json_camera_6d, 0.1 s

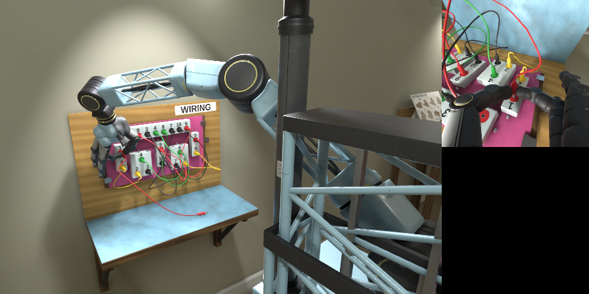R -360 30 1090, 3 67 74, -79 47 -39, 5, tips 0 -17 158, 30 96 176, 0 11 160, -30 94 176. Base. Camera 1342, -1 -96 -29
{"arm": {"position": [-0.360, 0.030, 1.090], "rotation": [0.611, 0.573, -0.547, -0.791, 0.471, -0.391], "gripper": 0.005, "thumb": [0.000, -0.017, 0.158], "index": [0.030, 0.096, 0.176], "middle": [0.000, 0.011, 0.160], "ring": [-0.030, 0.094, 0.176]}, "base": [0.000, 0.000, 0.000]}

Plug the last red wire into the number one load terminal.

{"arm": {"position": [-0.361, 0.030, 1.092], "rotation": [0.608, 0.572, -0.551, -0.794, 0.468, -0.389], "gripper": 0.000, "thumb": [0.000, -0.010, 0.154], "index": [0.030, 0.096, 0.176], "middle": [0.000, 0.000, 0.153], "ring": [-0.030, 0.094, 0.177]}, "base": [0.000, 0.000, 0.000]}
